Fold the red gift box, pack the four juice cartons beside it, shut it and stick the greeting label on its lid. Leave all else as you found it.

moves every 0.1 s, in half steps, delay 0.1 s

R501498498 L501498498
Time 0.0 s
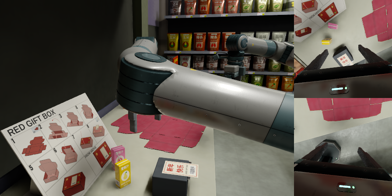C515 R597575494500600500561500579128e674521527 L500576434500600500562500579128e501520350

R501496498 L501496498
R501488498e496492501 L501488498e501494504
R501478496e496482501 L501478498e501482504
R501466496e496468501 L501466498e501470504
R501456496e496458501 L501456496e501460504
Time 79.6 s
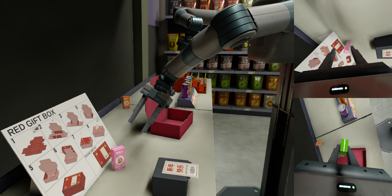C515 R552548582479592534565539435029e557465642 L487590459445579473572529437064e562493413

R510598421464576560500e456588405 L432536410440550485500e479502535
R487604429461572565500e463574398 L458520445461530490500e489514522
R470608436460570567500e471578399 Le495514511
R458608441458568569500e481602406
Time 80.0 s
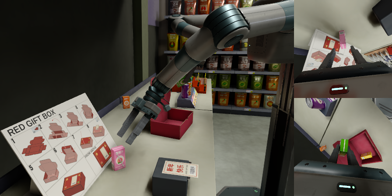C515 R553565569461587529517538409029e549479625 L476596445443574464554501416064e559493418

R450612445458566569500e489614407
R444616451458566569500e503630411
R452626460465554558500e515636425
R468640473474538542500e525636445
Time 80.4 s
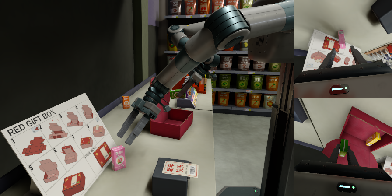C515 R544584559441575530470514406029e547497609 L477596445443573463553499415064e559494418

R485644487486522525500e530620463
R494638498492510512500e535606482
R500618506e534588498 L503496503
R503594511
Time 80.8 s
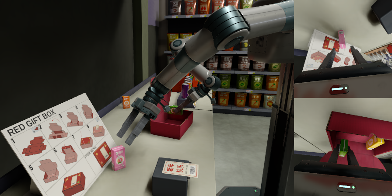C515 R541607556434568532456500410029e551518601 L476596445443573464553500415064e559494418

R505566512
R505542512
R505522510
R504510508500500500510
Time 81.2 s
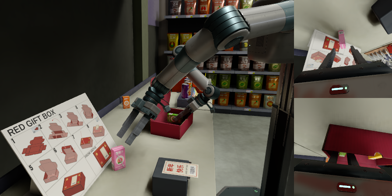C515 R541618558434568531457500410029e555527601 L477596445443573464553500415064e559494418

R503502505500500500507
hold
hold
hold
hold
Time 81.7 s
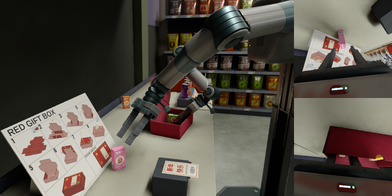C515 R542619558434568531457500410039e556528602 L477596445443573464553500415064e559494418

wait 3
R502498501
hold
hold
L503498503
R501500503
hold
hold
L501496503
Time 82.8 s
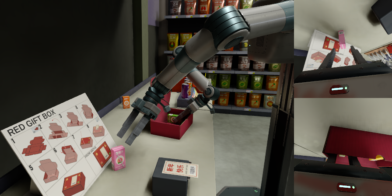C515 R541619558434568531457500410036e556528602 L477596445443573464553500415064e559494419

R502498501
R502492501 L499502502
R502466501 L492528498
R502436501 L483556493500498500500
R509404499e477444507 L477574487
R514384502501498496500 L476576484499498502500
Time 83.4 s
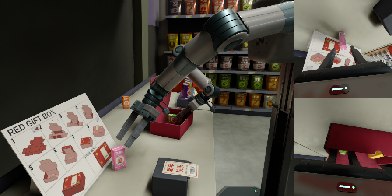C515 R542615558434568531457500410036e555526603 L475600445443573463553500415064e559497420

R519370525508490480500 L483558488
R523366553516480461528 L490538493
R523362574520472448500e477336606 L496516499
R522362584520468441500e493320615 L499504502500500500461
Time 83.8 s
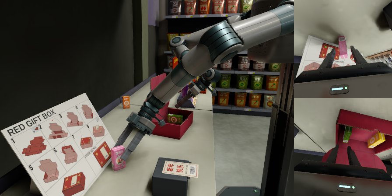C515 R544595561439573531462507408044e550511609 L471611442443573463554500416064e558505425

R510362589520466443500e512314629
R495368591516464448500e537328637 L502492501
R469378593509462457500e562346649 L504480501
R443390595504460468500e582372653 L502460501
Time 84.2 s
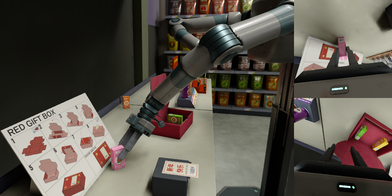C515 R545573575459586530485526405064e550482629 L471612442443573463554500416029e558506425

R416404593496458480500e599404654 L502428501500500500494
R398420592491458489500e604438643 L503412503
R381438586486458498500e602468628 L504428501
R369454583481460507500e597494612 L502458501
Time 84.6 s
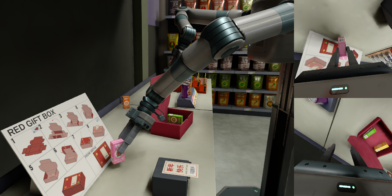C515 R533557590467592521512526404064e565463655 L471603442443573463554500416029e558500422

R363474583477462514500e589520597
R361494582477466520500e576536580 L500494500
R363522583476472524500e560550563
R369546583476478530500
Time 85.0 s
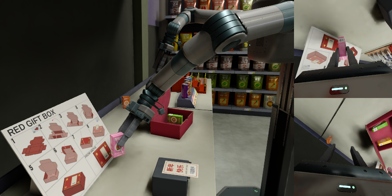C515 R511551604460592502532516407064e581464672 L471599442443573463554500416029e559497421

R381572580475486534500
R393592575476492537500
R406610567476498537500
R418620560478502537500
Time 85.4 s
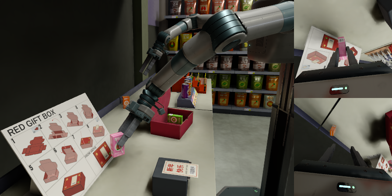C515 R490561617446583484539508408064e588475679 L471598443443573463554500416029e559497421

R431620552479506533500e500616492
R441614547482506532500e502618486
R448606540482506530500
R451604537483506528500
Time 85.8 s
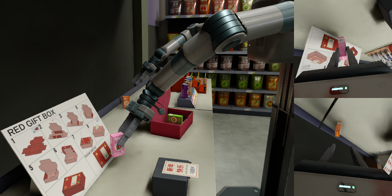C515 R476580628431568477536504407064e589493679 L471598443443573463554500416029e559497421

R453600536482506526500
R468578528486506519500
R487548515
R499522502
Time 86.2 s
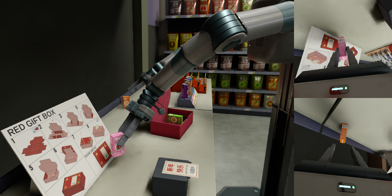C515 R467595634421555473533500406064e591514675 L471598443443573463554500416029e559497420

hold
hold
hold
hold
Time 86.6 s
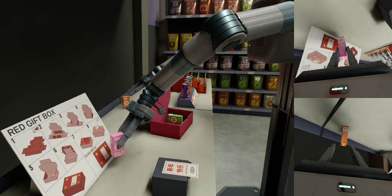C515 R467598635420553473532499405064e592519674 L471598443443573463554500416029e559497421

hold
R502498494 L503498497
hold
hold
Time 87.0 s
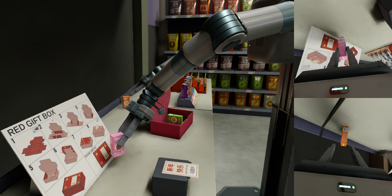C515 R467598635420553473532499405064e592519674 L471599442443573463554500416029e559497421

R503496497
hold
hold
R493522496 L539478529515472511500e496496505
R479548493 L575460561530442518500
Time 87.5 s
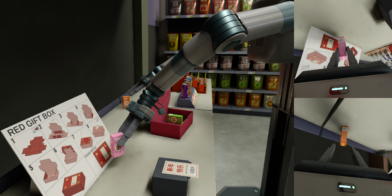C515 R467598634420553473532499405064e592519674 L471599442443573463554500416029e559497420

R470568489 L606446590545422523500
R468568488 L617450601554418521500
R474554488 L622460611563422520500
R482534490e468522454 L623468618569428520500
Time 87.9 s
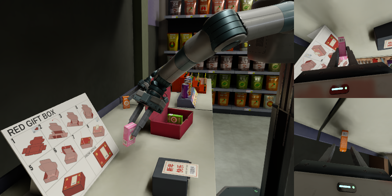C515 R462608633420553472532499405064e587525666 L485592455449576460579523443029e559497420

Re478510470 L620478625574432517500
R499504497502502501461 L612484631579436516500
L601492638583438515500
R503498499 L591498646585440516500e527576494
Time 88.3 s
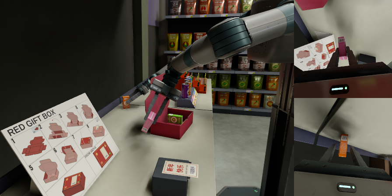C515 R460612632420553473532499405047e584527661 L504588475454585474589545492029e562503416

R503486499500500500500 L581502651588442515500e529586503
R503466499 L572504652588444515500e531598514
R503432499500500500494 L563506654588444513500e537614524
R505410497 L559506653588444513500e545628537
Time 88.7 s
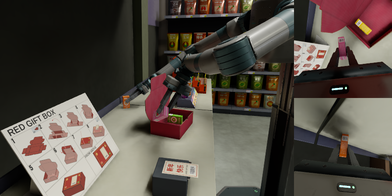C515 R459611632420553473531500405029e584527662 L518588499451587501578544544029e567516416

R506424495 L555506653588444515500e553642550
R505454497 L551514646584446514500e567648561
L542552616568458511500e576638557
L528594578548472509500e581618544
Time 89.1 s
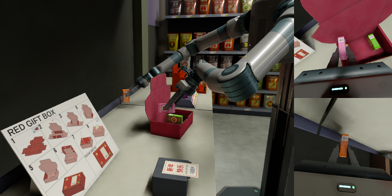C515 R460599632420553474531500405029e585519668 L527590525440577524555517582029e575539424

L517620539525484506500e571588528
L510626514511494504500e557562518
L505606497e539538510
L501584490e526524504
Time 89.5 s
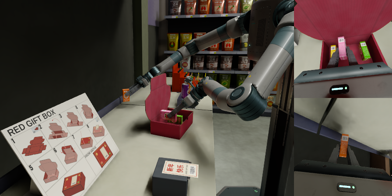C515 R460599633420553473531500405029e585519668 L530607535434569531543500590029e587556430

R503496497499500502500 L498556487e515512500
R503496499 L499536489
L499518491
L502510494500500500510
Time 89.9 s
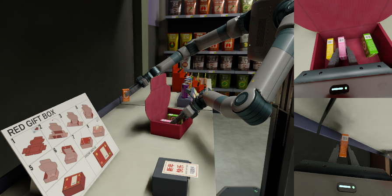C515 R460599632419553473531500405029e585519668 L530618534434568532543500590029e591559431

L502510494500500500507
hold
hold
hold
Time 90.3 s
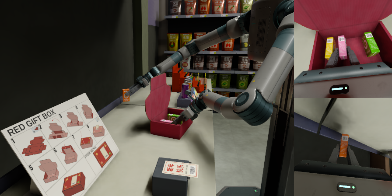C515 R460599633419553473531500405029e585519668 L530620534434568532543500590036e591559430

hold
hold
hold
hold
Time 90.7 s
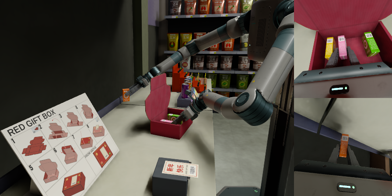C515 R460599633419553473531500405029e586519668 L530620534434568532543500590036e591559430

hold
hold
R503494497
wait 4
R503448499 L501468498
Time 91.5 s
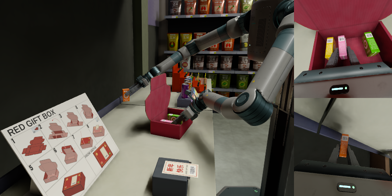C515 R460599632419553473531500405029e586519668 L530620534434568532543500590036e591559430

R503400499e501436530 L503436497
R503358499e504406541 L508402494
R506358495 L515384492
R506396495 L514386494e464464489
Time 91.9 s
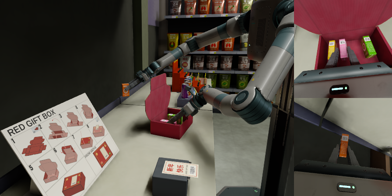C515 R459586633419553474531500405029e587511673 L530612534434568532543500590036e590557429

R505444497 L508400496e462466494
L503434497
hold
hold
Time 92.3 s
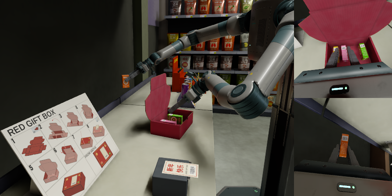C515 R460574633419553473531500405029e587502676 L532595533434568532543500590036e584551427

hold
hold
L503498499
B499504496
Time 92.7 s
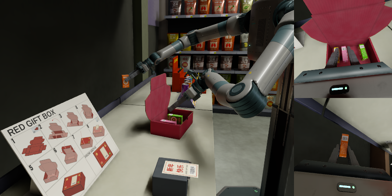C515 R460574633419553473531500405029e588502676 L531594533434568532543500590036e584551427

B496513485
B492527469
B489540453
B486550441
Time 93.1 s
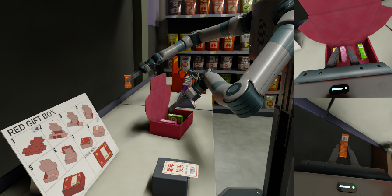C515 R465575638418553477527499404029e596502674 L533594535436568534547500588036e581551425

B485556434
B485558432
B486556433
B487551438
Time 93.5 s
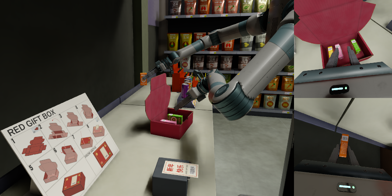C515 R495573649415553493508500400029e629502662 L542593535443568546563500577036e567551420

B489542448
B491531462
B495517479
hold
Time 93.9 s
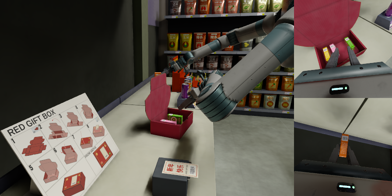C515 R519573656415553506492500400029e654502648 L547593536451568555575500567036e555551419

hold
hold
hold
hold
